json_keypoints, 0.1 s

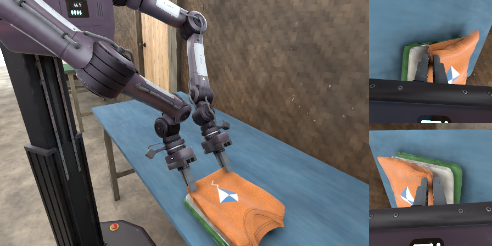R 431 16 75, 54 -33 -77, -66 39 -64, 8. L 513 151 76, 55 -33 -77, 66 -40 64, 8. Base. Camera 613 -517 568, -33 84 -43, 93 37 1
{"right": {"points": [365.6, 56.0, 167.7, 439.9, 10.3, 84.1, 421.5, 21.3, 66.4]}, "left": {"points": [447.7, 190.9, 168.6, 522.4, 145.9, 85.0, 504.3, 157.1, 67.3]}, "base": [0.0, 0.0, 0.000]}

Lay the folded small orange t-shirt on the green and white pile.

{"right": {"points": [361.4, 58.3, 162.7, 436.1, 13.0, 79.3, 417.6, 24.0, 61.4]}, "left": {"points": [443.0, 193.6, 163.0, 518.3, 148.5, 80.0, 500.4, 159.5, 62.3]}, "base": [-0.1, 0.1, 0.000]}
